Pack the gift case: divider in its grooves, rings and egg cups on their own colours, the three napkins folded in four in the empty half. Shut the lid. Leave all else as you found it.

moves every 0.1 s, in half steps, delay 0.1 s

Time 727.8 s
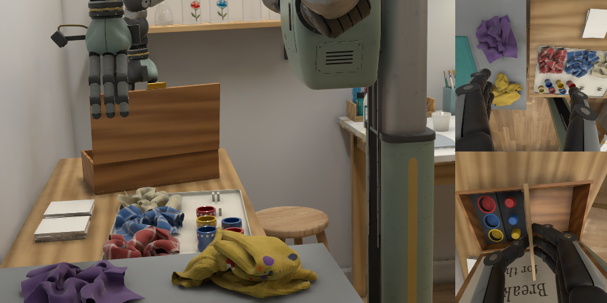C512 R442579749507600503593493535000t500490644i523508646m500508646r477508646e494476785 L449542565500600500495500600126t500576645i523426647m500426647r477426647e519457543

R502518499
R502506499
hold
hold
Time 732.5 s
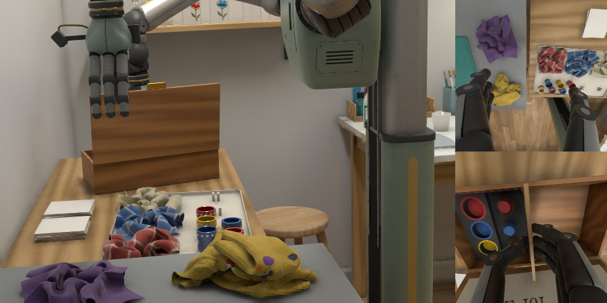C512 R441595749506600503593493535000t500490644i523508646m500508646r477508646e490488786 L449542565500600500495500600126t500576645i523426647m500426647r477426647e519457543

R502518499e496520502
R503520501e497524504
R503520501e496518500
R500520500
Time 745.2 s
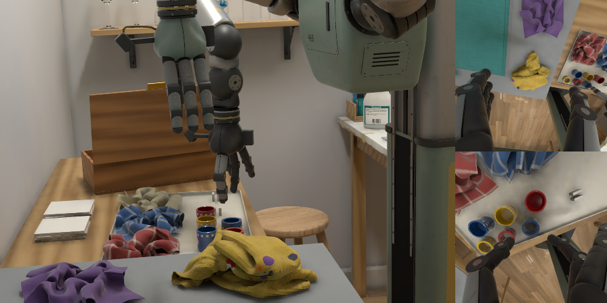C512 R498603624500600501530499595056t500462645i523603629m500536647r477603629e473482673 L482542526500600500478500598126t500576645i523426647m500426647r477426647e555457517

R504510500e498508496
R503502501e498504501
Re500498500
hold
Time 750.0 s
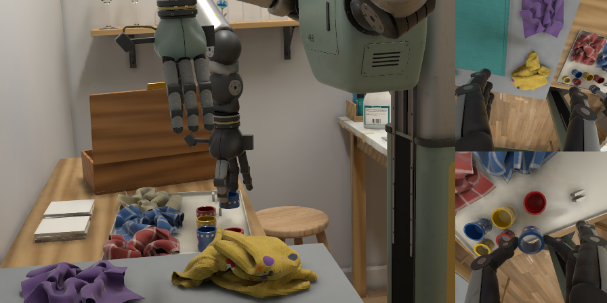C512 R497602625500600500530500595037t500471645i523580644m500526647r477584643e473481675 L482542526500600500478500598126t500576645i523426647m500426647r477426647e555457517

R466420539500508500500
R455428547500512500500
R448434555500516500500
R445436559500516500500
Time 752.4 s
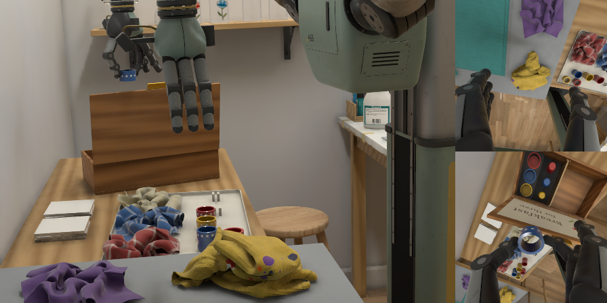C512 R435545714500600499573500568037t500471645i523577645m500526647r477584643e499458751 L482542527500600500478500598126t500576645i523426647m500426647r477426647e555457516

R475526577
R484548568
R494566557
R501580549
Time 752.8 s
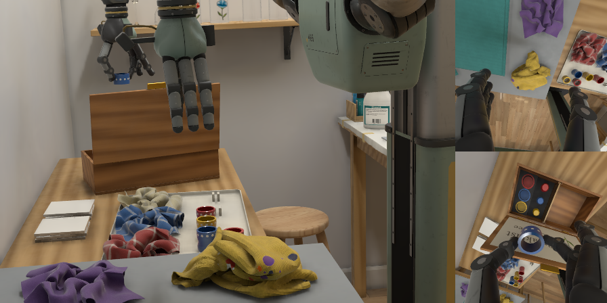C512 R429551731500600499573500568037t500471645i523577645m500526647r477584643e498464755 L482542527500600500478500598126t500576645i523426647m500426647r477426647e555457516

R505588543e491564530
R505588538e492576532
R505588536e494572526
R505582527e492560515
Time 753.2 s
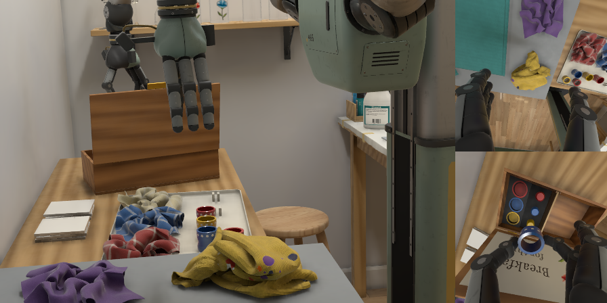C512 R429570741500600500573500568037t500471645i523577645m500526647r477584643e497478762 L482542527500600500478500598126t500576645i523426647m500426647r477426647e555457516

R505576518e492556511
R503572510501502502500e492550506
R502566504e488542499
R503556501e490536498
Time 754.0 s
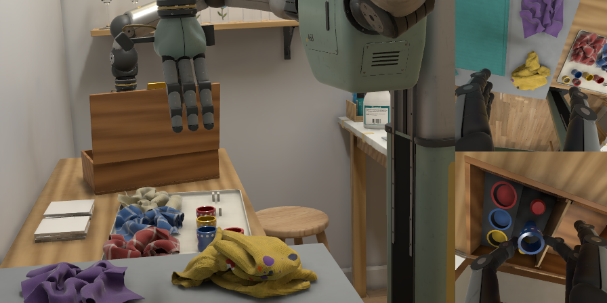C512 R430598746500600500574500568037t500471645i523577645m500526647r477584643e495496765 L481542527500600500478500598126t500576645i523426647m500426647r477426647e555457516

hold
hold
R502498499
hold
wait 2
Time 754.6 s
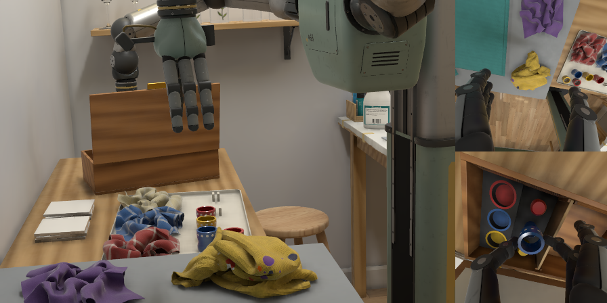C512 R430599746500600500574500568037t500471645i523577645m500526647r477584643e495497765 L482542527500600500478500598126t500576645i523426647m500426647r477426647e555457516

R501496497
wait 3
R504500498
R504502498
R502504499e497512499
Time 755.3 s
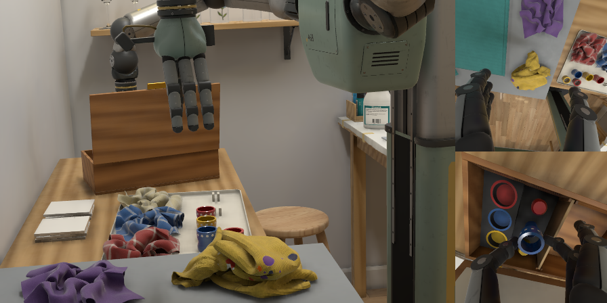C512 R429599745500600500574500568037t500471645i523577645m500526647r477584643e494497765 L482542527500600500478500598126t500576645i523426647m500426647r477426647e555457516

R502506499e497516499
R503510501
R502512499
R501514497
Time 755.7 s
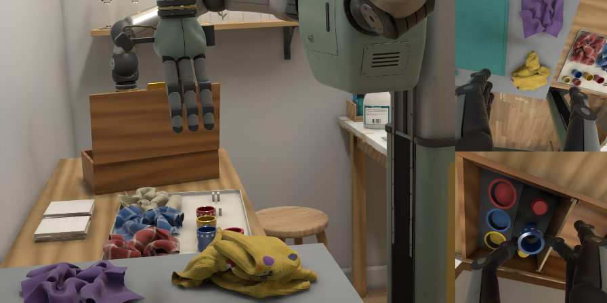C512 R430601745500600500574500568037t500471645i523577645m500526647r477584643e494499765 L482542527500600500478500598126t500576645i523426647m500426647r477426647e555457517

R502514499
R503514501
R502512499
R502510499
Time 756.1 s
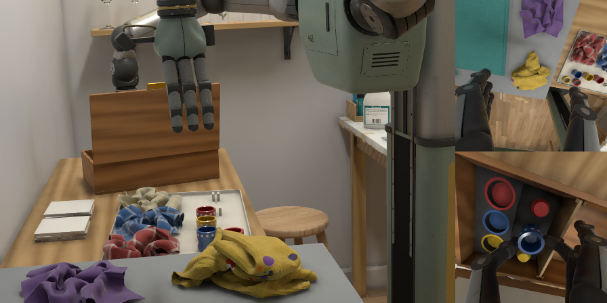C512 R429605745500600500574500568037t500471645i523577645m500526647r477584643e494500764 L481542527500600500478500598126t500576645i523426647m500426647r477426647e555457517

R502508499
R504506500
R502502499
R502500499
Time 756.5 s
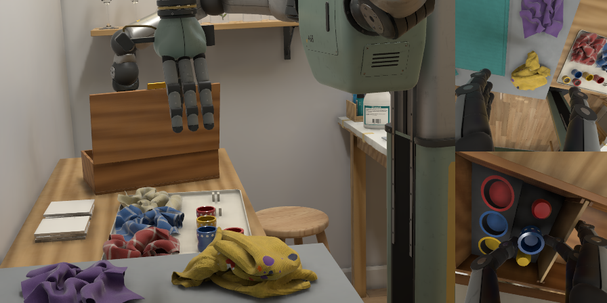C512 R430607745500600500574500568037t500471645i523577645m500526647r477584643e493501764 L482542527500600500478500598126t500576645i523426647m500426647r477426647e555457517

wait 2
Rt500508498m500487496r500504497
Rt500503499m500495499r500501499
Rt500499500m500501500r500501500
hold
Rt500499500m500501500
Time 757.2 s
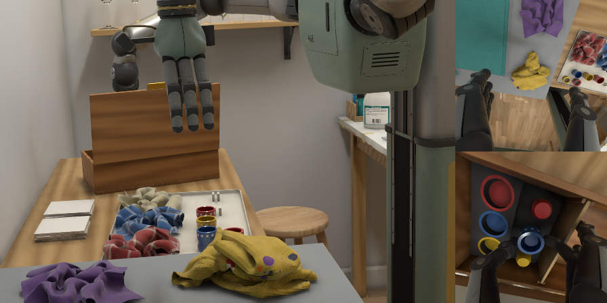C512 R429608745500600500574500568040t500470645i523577645m500527647r477582644e493501764 L482542527500600500478500598126t500576645i523426647m500426647r477426647e555457517

Rm500501500
Rt500497500i500505498m500504500r500504498
Rt500497500m500506500
Rt500497500i500504498
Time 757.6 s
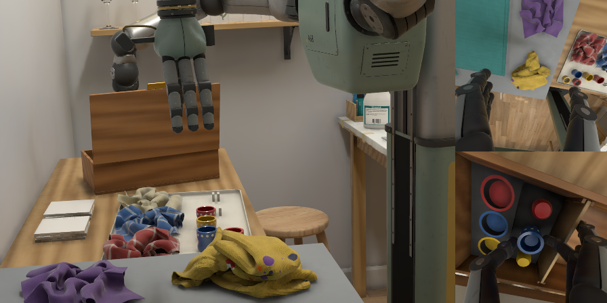C512 R429608745500600500574500568042t500468645i523580644m500527647r477586642e493501764 L482542527500600500478500598126t500576645i523426647m500426647r477426647e555457517

Rt500499500m500507500
hold
Rt500501500m500507500
Rm500507500
hold
Rm500507500
hold
Rm500507501
hold
R506494503
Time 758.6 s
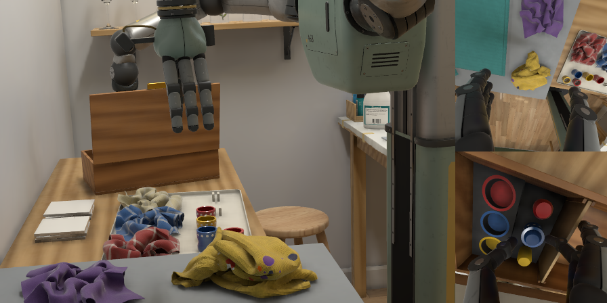C512 R429607745500600500573500568046t500467645i523582643m500531646r477586642e493501764 L482542527500600500478500598126t500576645i523426647m500426647r477426647e555457517

R506486503
R505472502
R502458499
R502440499i500506497m500498500r500506496
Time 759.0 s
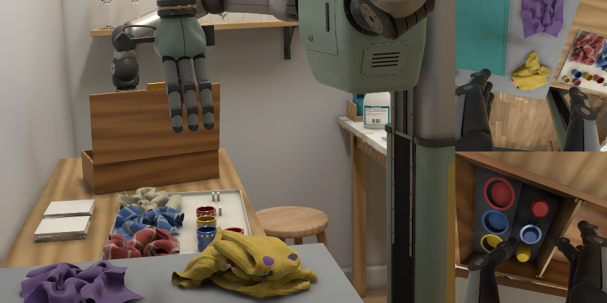C512 R430603745500600500574500568052t500467645i523582643m500537647r477586642e494500765 L482542527500600500478500598126t500576645i523426647m500426647r477426647e555457517

R502424499i500512493m500495500r500510493
R503412496i500513492r500508495
R502404495i500513491r500511492
R501402488i500510492r500506495e497458490
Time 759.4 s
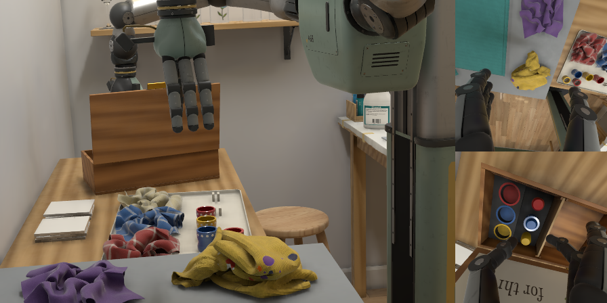C512 R429587745499600500574501568048t500467645i523593636m500533647r477593637e497496767 L482542527500600500478500598126t500576645i523426647m500426647r477426647e555457517

R499402480r500506495e493446483
R497402472i500504497r500506495e491436475
R498404467e490432469
R498406462i500501499e491424462
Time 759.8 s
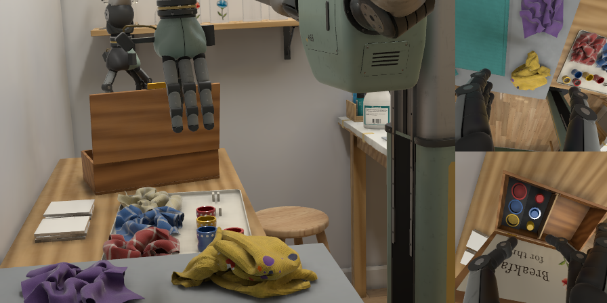C512 R428566740499600500574501568047t500467645i523602629m500532647r477601631e497485765 L482542527500600500478500598126t500576645i523426647m500426647r477426647e555457517

R501412459e493426458
R506426452e495438462
R515444440e494454467
R525466428e494470476
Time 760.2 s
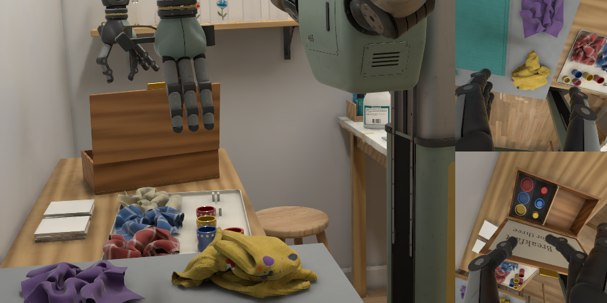C512 R429549731499600500574500568047t500467645i523602629m500532647r477603629e497470758 L482542527500600500478500598126t500576645i523426647m500426647r477426647e555457517

R533480417e496472475
R537492412e495472473
R539498408e490478473
R542504409497496499500e487488475
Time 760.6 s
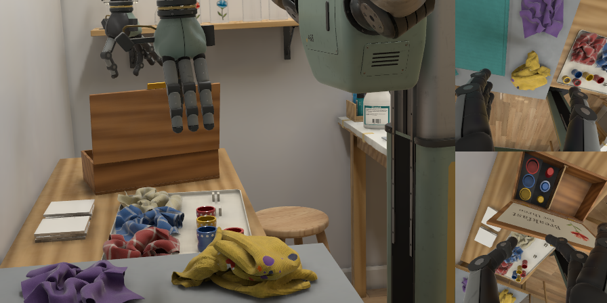C512 R435545712500600501574500567047t500467645i523602629m500532647r477603629e497463753 L482542527500600500478500598126t500576645i523426647m500426647r477426647e555457517

R544508408497494499500
R543510411500492500500
R543514411500490500500
R545518410497488499500
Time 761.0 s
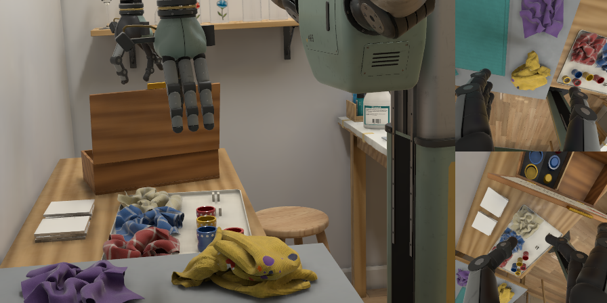C512 R444547693500600501570500571047t500467645i523602629m500532647r477603629e494461747 L482542527500600500478500598126t500576645i523426647m500426647r477426647e555457517

R546518412497488499500e475492457
R545518415500488500500e474490448
R546520412500488500500e472492443
R547522414497488499500e472498443
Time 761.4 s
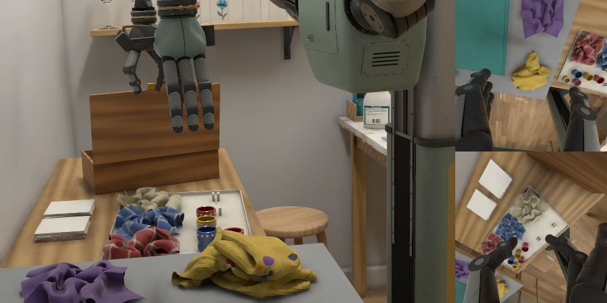C512 R454552673500600501564499577047t500467645i523602629m500532647r477603629e489459738 L482542527500600500478500598126t500576645i523426647m500426647r477426647e555457517

R546522416497486499500
R550528419497486499500
R550534423500488500500
R553538426500486500500
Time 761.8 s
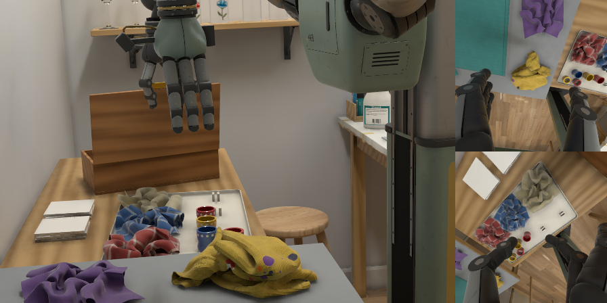C512 R464557655500600500556500583047t500467645i523602629m500532647r477603629e483459725 L482542527500600500478500598126t500576645i523426647m500426647r477426647e555457517

R554542428498486501500
R554544428497486499500
R553542430497486499500
R554544428498486501500
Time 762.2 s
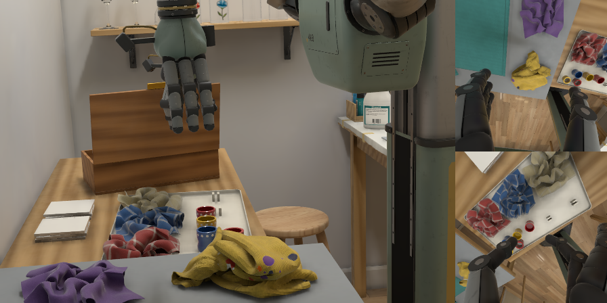C512 R475567639500600500547500588047t500467645i523602629m500532647r477603629e477462709 L482542526500600500478500598126t500576645i523426647m500426647r477426647e555457516

R553544430500488500500
R553542430500488500500
R553542430498486501500
R551544434498486501500
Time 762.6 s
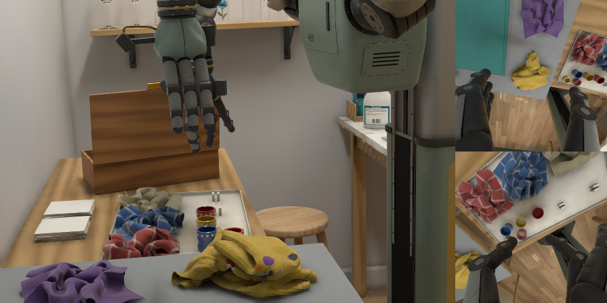C512 R487577623500600501538500592047t500467645i523602629m500532647r477603629e474468689 L482542526500600500478500598126t500576645i523426647m500426647r477426647e555457517

R548548440500490500500
R540554451499492498500
R532562462497494499500
R519566476498496501500
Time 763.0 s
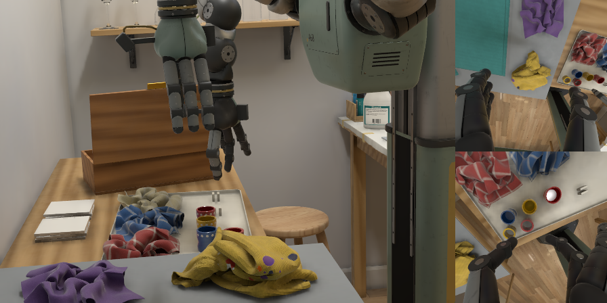C512 R496588610500600501531499595047t500467645i523602629m500532647r477603629e475476672 L482542526500600500478500598126t500576645i523426647m500426647r477426647e555457517

R515570485e503546460
R509564491e504542469
R508554494
R507538496
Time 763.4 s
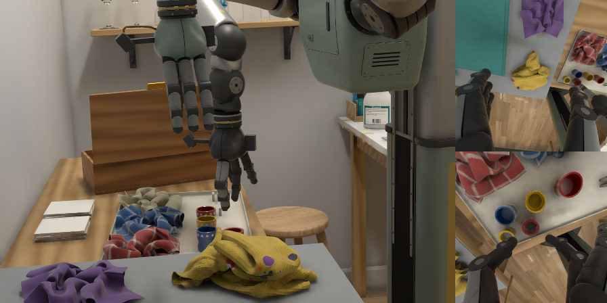C512 R499603606500600501530499595047t500467645i523602629m500532647r477603629e476486663 L482542526500600500478500598126t500576645i523426647m500426647r477426647e555457517

R505524497
hold
hold
R502498504
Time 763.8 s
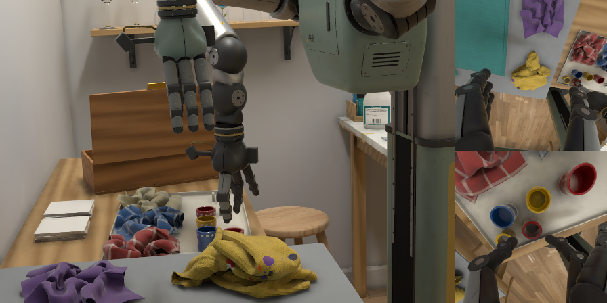C512 R499607606500600500530500595047t500467645i523602629m500532647r477603629e476491660 L482542526500600500478500598126t500576645i523426647m500426647r477426647e555457517

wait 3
R500500504
R501500506
hold
hold
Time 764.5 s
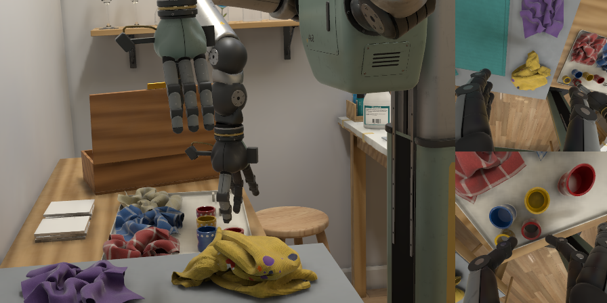C512 R499607606500600500530500595047t500467645i523602629m500532647r477603629e476491661 L482542526500600500478500598126t500576645i523426647m500426647r477426647e555457517

R501498502
hold
R501500502t500497500m500502499
R501504502
R502510504t500497500m500502500
R502516504
R502522504
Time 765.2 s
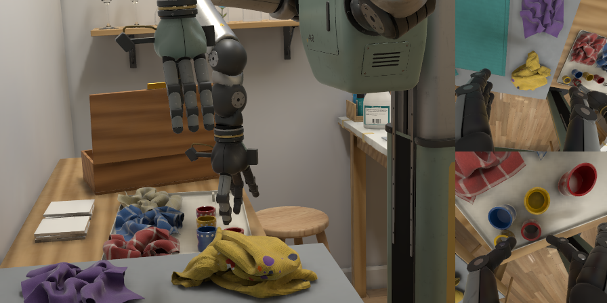C512 R499609606500600500530500595051t500465645i523602629m500534646r477603629e476492661 L482542526500600500478500598126t500576645i523426647m500426647r477426647e555457517

R501524502
R501526502
R501524502
R504520503
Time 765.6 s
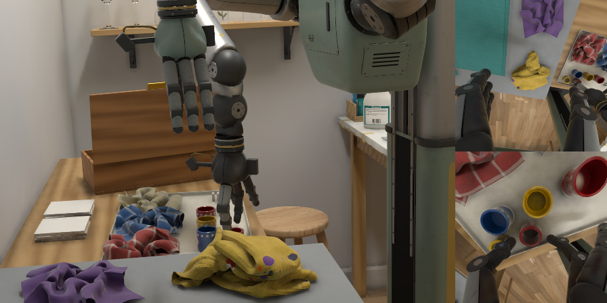C512 R499614606500600500530500595052t500464645i523602629m500534647r477603629e476496660 L482542526500600500478500598126t500576645i523426647m500426647r477426647e555457517

R502516504
R501512502e496524505
R501508502e493524508
Re495520507
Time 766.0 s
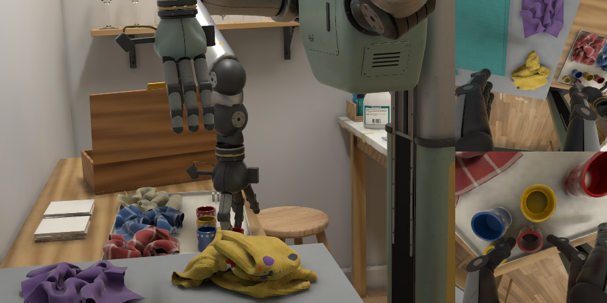C512 R499618606500600500530500595052t500464645i523602629m500534647r477603629e475500659 L482542526500600500478500598126t500576645i523426647m500426647r477426647e555457517

hold
hold
hold
hold
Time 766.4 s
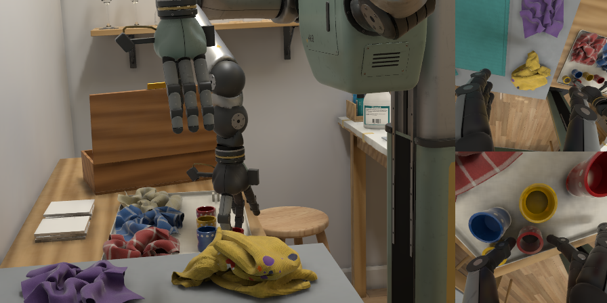C512 R500619606500600500530500595052t500464645i523602629m500534647r477603629e475502660 L482542526500600500478500598126t500576645i523426647m500426647r477426647e555457517

Rt500503500m500496500
Rt500505500m500495500
Rm500495500
Rt500505500m500494500
Rt500505500m500494500
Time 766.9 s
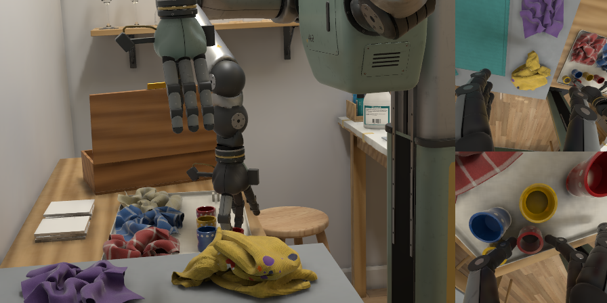C512 R500619606500600500530500595045t500468645i523602629m500530647r477603629e475502660 L482542526500600500478500598126t500576645i523426647m500426647r477426647e555457517

Rt500505500m500494500
Rt500502500m500497499
Rt500505498i500497502m500491497r500498501
Rt500509497i500495505m500484495r500495504
